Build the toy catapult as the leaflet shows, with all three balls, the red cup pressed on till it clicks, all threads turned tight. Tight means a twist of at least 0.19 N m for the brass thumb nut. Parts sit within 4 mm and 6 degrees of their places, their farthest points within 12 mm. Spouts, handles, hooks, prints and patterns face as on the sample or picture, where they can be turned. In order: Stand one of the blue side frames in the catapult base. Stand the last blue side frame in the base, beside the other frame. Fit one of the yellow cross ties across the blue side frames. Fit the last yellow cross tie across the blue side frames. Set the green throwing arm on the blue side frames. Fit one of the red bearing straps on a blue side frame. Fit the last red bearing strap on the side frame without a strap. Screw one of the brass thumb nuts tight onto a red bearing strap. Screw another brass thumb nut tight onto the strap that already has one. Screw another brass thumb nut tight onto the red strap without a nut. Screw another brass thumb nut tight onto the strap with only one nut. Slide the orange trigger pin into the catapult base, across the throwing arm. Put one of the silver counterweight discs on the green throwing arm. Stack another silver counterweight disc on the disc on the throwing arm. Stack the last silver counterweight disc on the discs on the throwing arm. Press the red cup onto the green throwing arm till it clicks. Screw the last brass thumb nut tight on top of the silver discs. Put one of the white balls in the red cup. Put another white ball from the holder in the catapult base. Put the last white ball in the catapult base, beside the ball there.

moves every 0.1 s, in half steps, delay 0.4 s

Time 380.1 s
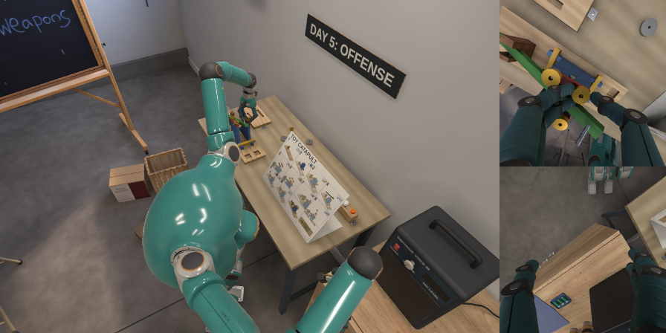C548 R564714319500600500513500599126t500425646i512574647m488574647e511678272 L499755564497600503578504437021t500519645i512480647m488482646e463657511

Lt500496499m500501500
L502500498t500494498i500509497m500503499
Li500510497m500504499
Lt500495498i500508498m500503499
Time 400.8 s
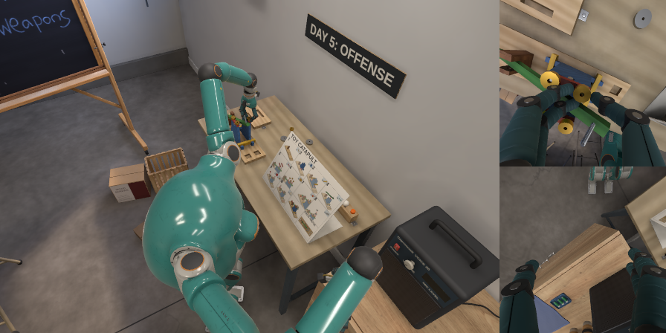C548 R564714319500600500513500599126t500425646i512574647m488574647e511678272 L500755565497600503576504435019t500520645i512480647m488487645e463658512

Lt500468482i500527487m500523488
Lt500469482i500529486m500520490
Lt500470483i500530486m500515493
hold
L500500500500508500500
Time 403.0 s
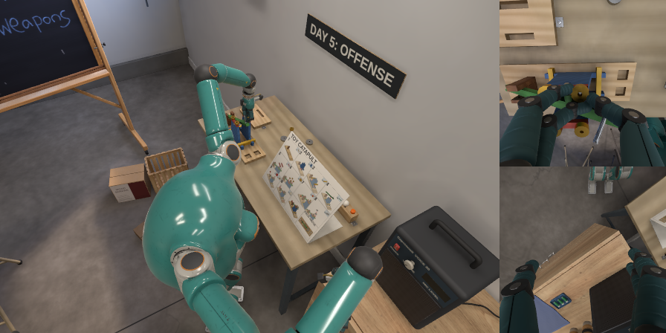C548 R564714319500600500513500599126t500425646i512574647m488574647e511678272 L500755564499600504540504408003t500513643i512480647m488506638e459660513

L500500500500476500500i500498500
L502500500498482500500i500498500m500497501
Li500501500m500497501
L500500500500498500500t500498500i500503500
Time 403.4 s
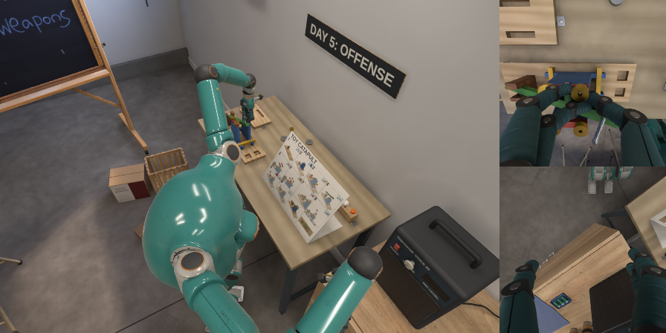C548 R564714319500600500513500599126t500425646i512574647m488574647e511678272 L499755564498600504543505410008t500516644i512477647m488505638e459659512

Lm500497501
hold
L500500502
L505502506
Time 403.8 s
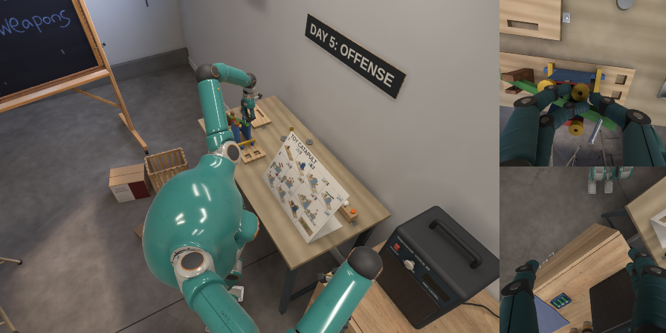C548 R564714319500600500513500599126t500425646i512574647m488574647e511678272 L500755564498600503553504415011t500518643i512476647m488503638e460659512

L509502507i500503500
L509502505i500503499
hold
hold
Lt500499501i500507498m500487508
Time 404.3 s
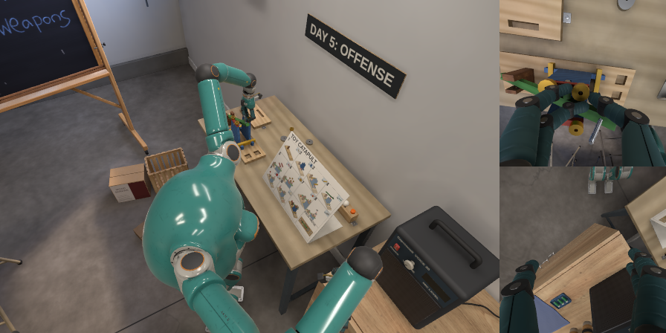C548 R564714319500600500513500599126t500425646i512574647m488574647e511678272 L500755565498600504553504415010t500516643i512477647m488502638e461659513

Lt500486495i500516494m500497504
Lt500474487i500526489m500506499
Lt500472483i500529487m500510495
L502502504t500473484i500531487m500512495
Li500532486m500508496
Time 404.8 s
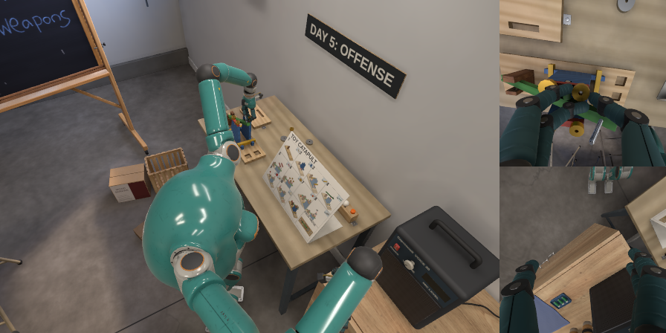C548 R564714318500600500513500599126t500425646i512574647m488574647e511678272 L501754565498600504553504415009t500516643i512478647m488502638e461659513

hold
Li500533486m500507496
L500500504500502500500
L500502504500516500500
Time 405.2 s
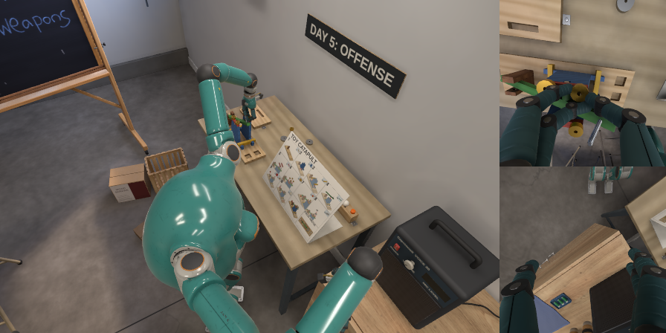C548 R564714318500600500513500599126t500425646i512574647m488574647e511678272 L501755565498600503553504415003t500512642i512478647m488506638e461659513

L500502502500532498500
L498502502500540498500
L498502500500540500500
L500502500500540500500
L500502500498538500500
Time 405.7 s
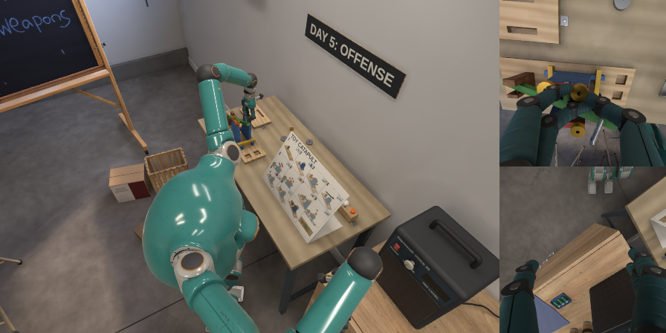C548 R564714318500600500513500599126t500425646i512574647m488574647e511678272 L501755565498600504546504411002t500512642i512478647m488507638e461659513

L500502500498524500500
L502502500500510500500
hold
hold
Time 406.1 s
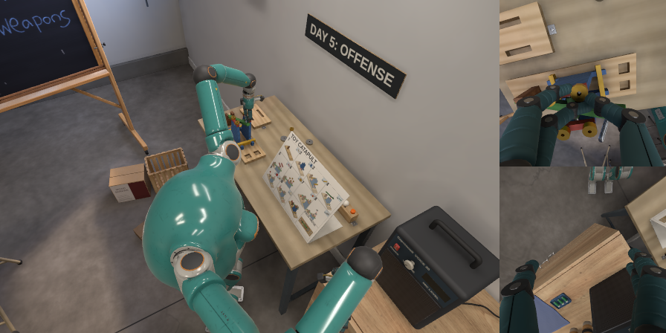C548 R564714319500600500513500599126t500425646i512574647m488574647e511678272 L500755565499600504518505402002t500512642i512478647m488507638e458660513

Lt500487494i500518494m500504498
L502500500500498500500t500501500i500501500m500501500
L502500500500496500500t500501500i500499500m500499500
L500500500498494500500t500502500i500498500m500497500
L500500500498484500500t500503500i500497500m500496501
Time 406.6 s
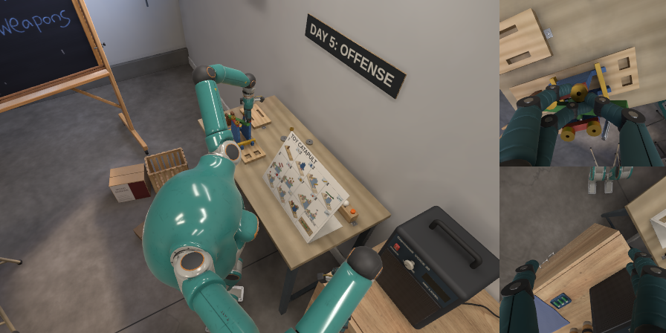C548 R564714319500600500513500599126t500425646i512574647m488574647e511678272 L500755565499600505511505401002t500512642i512478647m488507638e457661513

L500500500500476500500t500500499m500496501
L502500500500482500500
Li500501500
Lt500499500i500504500
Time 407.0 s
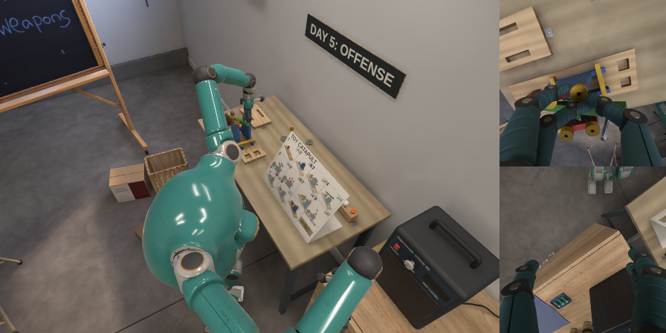C548 R564714319500600500513500599126t500425646i512574647m488574647e511678272 L500755565499600504516504401007t500515643i512475648m488505638e457661513

Lt500499500m500498500
hold
Lm500497501
L500502500500498500500i500502499
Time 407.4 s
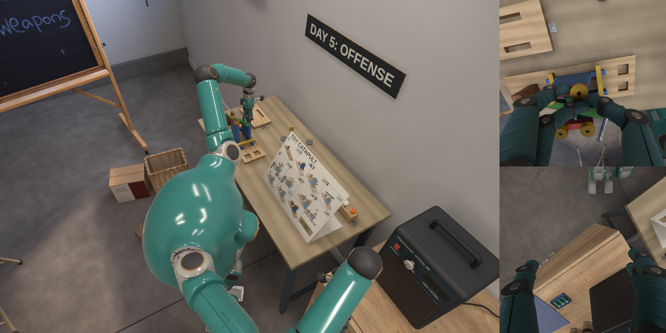C548 R564714319500600500513500599126t500425646i512574647m488574647e511678272 L500755565499600504526504403009t500515642i512475648m488503639e458660513

L500502500500494500500
L502500502500474500500t500498500i500503499e504500502
L507502505502434500500m500497502
L509502507502404500500
L509502507500392500500
L505502508500412498500i500501500
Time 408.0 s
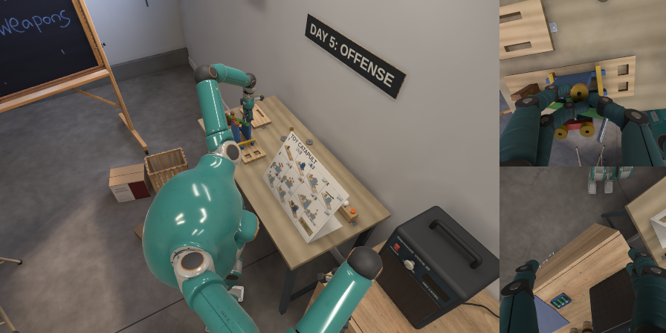C548 R564714319500600500513500599126t500425646i512574647m488574647e511678272 L500755565499600504528504404009t500515642i512476648m488503638e459660513

L501502506502454500500t500497499
L499502506502486500500t500497498
Lm500500501
Lt500496498m500501500
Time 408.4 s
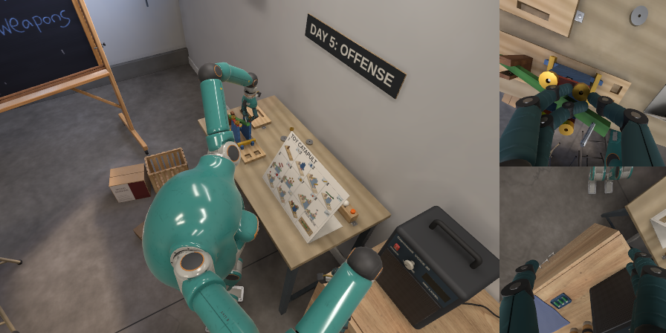C548 R564714318500600500513500599126t500425646i512574647m488574647e511678272 L501754565497600502578504438009t500516643i512478647m488501639e464658513

L501502508i500499500
L503502510
L507502511t500495498i500499501
hold
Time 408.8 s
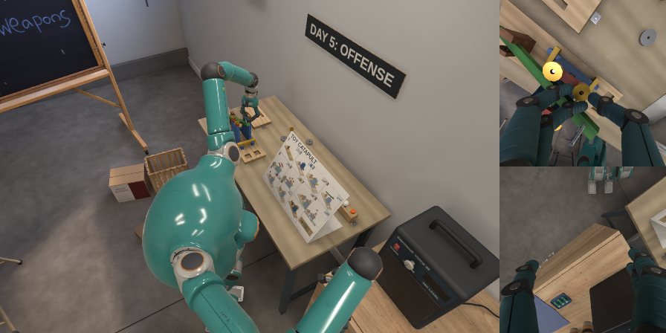C548 R564714318500600500513500599126t500425646i512574647m488574647e511678272 L501754565497600502589504455009t500516643i512478647m488501640e466657512

Lt500495498
Lt500494497m500501499
hold
Lt500500501i500503499m500490506
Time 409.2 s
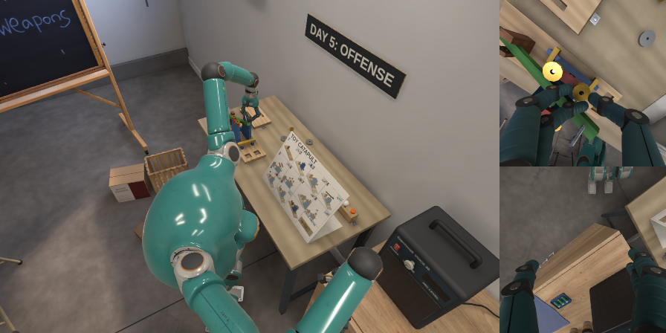C548 R564714318500600500513500599126t500425646i512574647m488574647e511678272 L502754565497600502589504455009t500516642i512478647m488501640e467658513

Lt500490497i500515495m500498503
Lt500478490i500525490m500508497
Lt500472484i500529487m500515492
Lm500513492
Lt500473484i500531487m500510495
Lm500508496
hold
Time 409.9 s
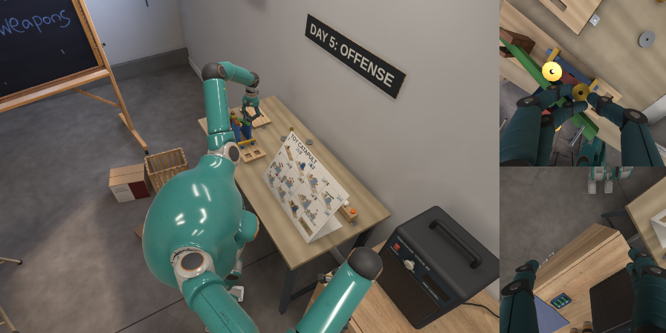C548 R564714318500600500513500599126t500425646i512574647m488574647e511678272 L503754566497600502589504455007t500514643i512479647m488501641e467658513

hold
L499504508500516500500
L499504506500534500500
L497504506500544500500
L496504504500546498500
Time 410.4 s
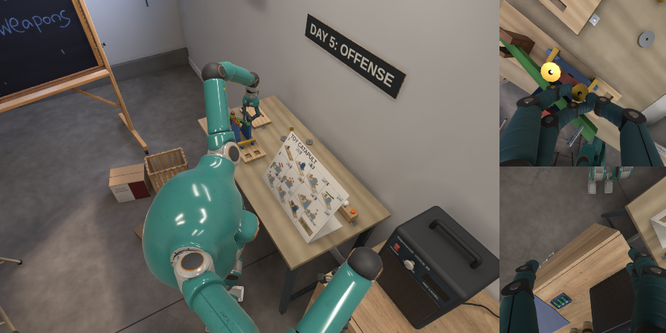C548 R564714318500600500513500599126t500425646i512574647m488574647e511678272 L503754565497600502589504455002t500512642i512478647m488508639e467658513

L498502504500546498500
L498502504500546500500
L498502504500532500500
L500502504t500475486
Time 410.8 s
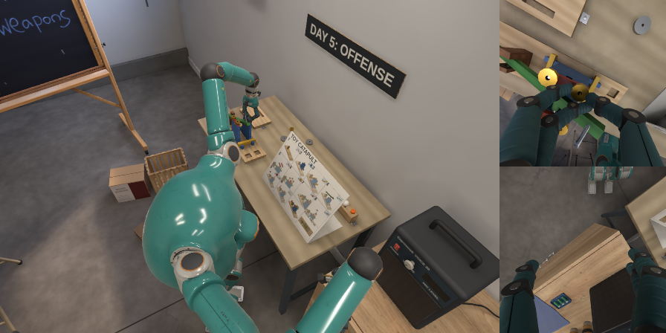C548 R564714318500600500513500599126t500425646i512574647m488574647e511678272 L502755565497600503576504435002t500512642i512479647m488508639e465658513

hold
hold
L500502502500500500500
hold
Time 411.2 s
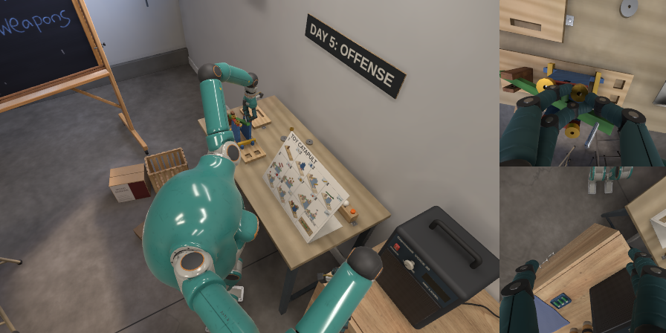C548 R564714318500600500513500599126t500425646i512574647m488574647e511678272 L502755565498600504558504418002t500512642i512478647m488507639e463659513

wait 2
L502502504t500483491i500523492m500505497
L503502506t500495498i500507498m500502499
L502502504500500498500t500501500i500499500m500499500
L500502504500496498500t500502500i500498500m500497500
L500502504500486500500t500503500i500497500m500495501
L502502504500476500500t500503500i500497500m500494501
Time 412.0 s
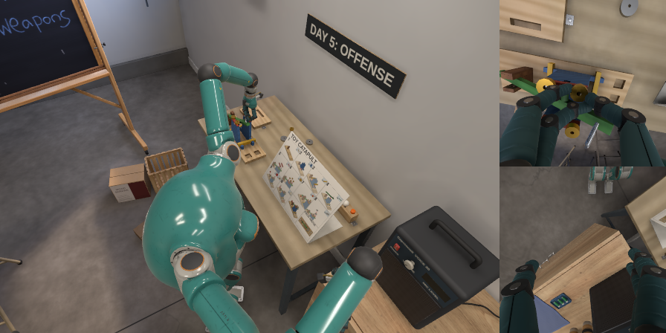C548 R564714318500600500513500599126t500425646i512574647m488574647e511678272 L502755565498600504558504419002t500512642i512478647m488507639e463659513

L502500504500482500500t500501500i500497500
Lt500499500m500494503
Lt500498500i500501500
Li500503500m500494504
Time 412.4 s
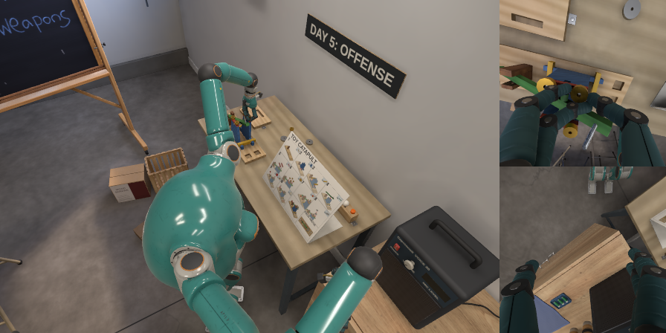C548 R564714318500600500513500599126t500425646i512574647m488574647e511678272 L502755565498600503564504423007t500516642i512475647m488507638e463659513

L500502504t500502503i500506500m500480510
L501502506t500501503i500513499m500481509
L501502508t500500502i500502499
Lt500496499i500507498m500490507
Lt500484492i500517493m500499502
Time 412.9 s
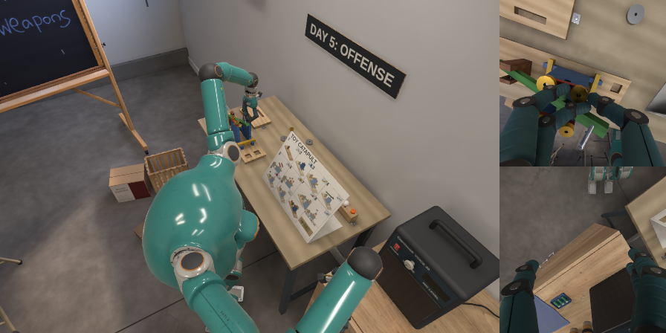C548 R564714318500600500513500599126t500425646i512574647m488574647e511678272 L502754565498600503568504427008t500515643i512474647m488505638e464659513

L499504508t500474485i500527489m500507498
L501504506502504500500t500474485i500526489m500507497
L499504506502516500500
L498504504500530500500t500476486i500525490m500505498
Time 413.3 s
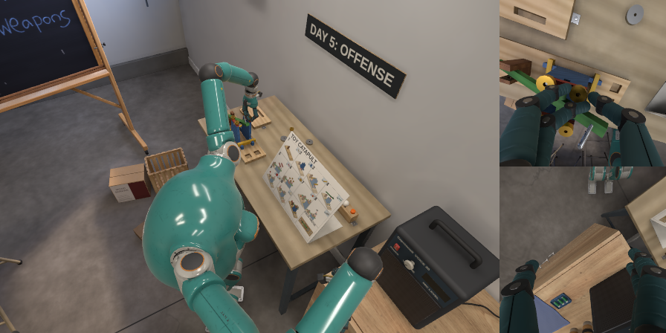C548 R564714318500600500513500599126t500425646i512574647m488574647e511678272 L502754565498600503568504427008t500516645i512476648m488504639e464659513

L498504504500538500500t500476487i500524491m500504499
L496504504500540500500t500477488
L496504504500540500500
L498504504500536500500t500478488m500503499
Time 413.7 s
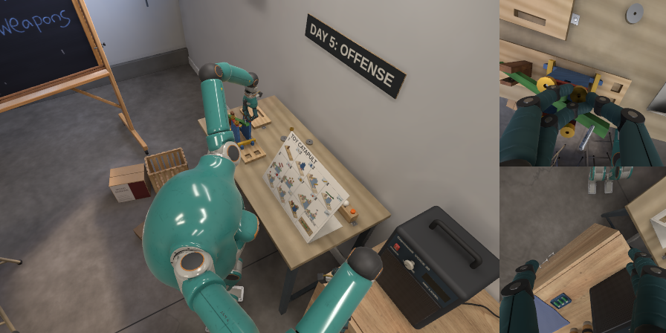C548 R564714318500600500513500599126t500425646i512574647m488574647e511678272 L502754565498600503565504424003t500513643i512479646m488507638e464659513

L498504504500524500500t500479489i500523491
Lt500479490i500522492m500502500
Lt500480490m500501500
hold
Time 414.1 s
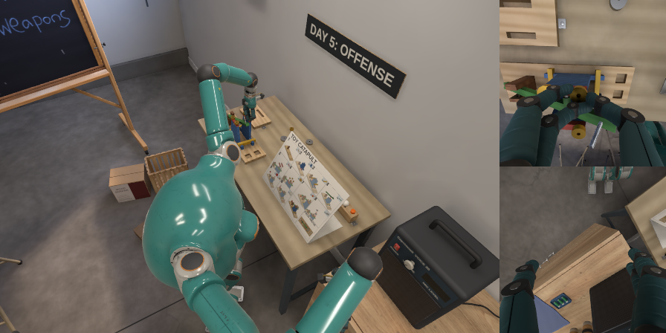C548 R564714318500600500513500599126t500425646i512574647m488574647e511678272 L501754565498600503542504409002t500513643i512479647m488508638e461660513

Lt500481491i500521492
L500502502500500500500
hold
Lm500501500
hold
L500500500500500500500
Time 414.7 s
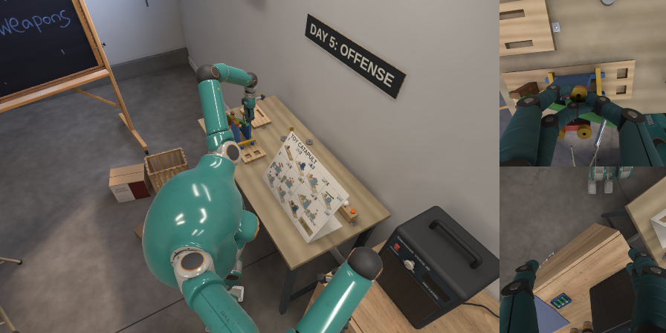C548 R564714318500600500513500599126t500425646i512574647m488574647e511678272 L501754565498600503533504406003t500513644i512479647m488508638e460660514

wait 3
L500502504t500484493i500519494
L498504504502502498500t500493498i500508498m500501500
L498504504502500498500t500501500i500499500m500499500
L498502504502496500500t500502500i500498500m500497501
L498502504500484500500t500503500i500497500m500495501
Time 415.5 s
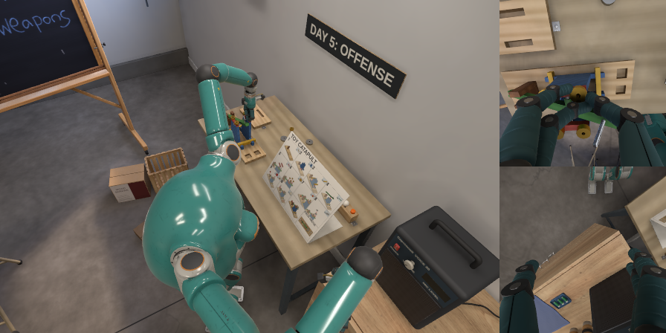C548 R564714319500600500513500599126t500425646i512574647m488574647e511678272 L501754565498600503534504406003t500513644i512478647m488507639e460660513

L498502502500476500500t500503499i500496499m500494501
L498502502500482500500t500504500m500479505
L500502502t500504501i500501500m500470509
Li500504500m500464509
